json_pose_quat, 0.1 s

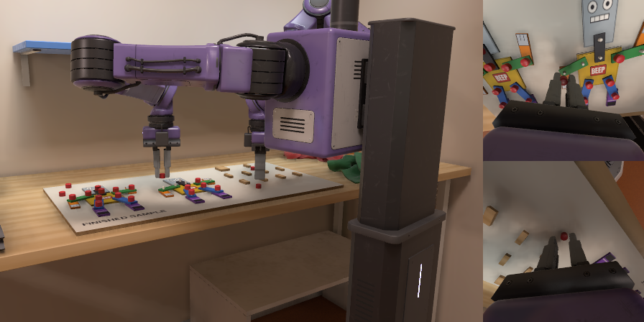R 311 -13 50, 0 0 -100, -70 71 0, 25. L 445 223 65, 0 0 -100, -51 -86 0, 15. Base. Camera -518 834 321, 72 -67 -19, -68 -73 1
{"right": {"position": [0.311, -0.013, 0.050], "rotation": [0.002, -0.378, 0.926, 0.002], "gripper": 0.025}, "left": {"position": [0.445, 0.223, 0.065], "rotation": [0.001, -0.965, 0.263, 0.002], "gripper": 0.015}, "base": [0.000, 0.000, 0.000]}

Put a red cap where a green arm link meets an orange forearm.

{"right": {"position": [0.311, -0.012, 0.050]}, "left": {"position": [0.446, 0.223, 0.060], "rotation": [0.001, -0.965, 0.263, 0.000], "gripper": 0.000}}
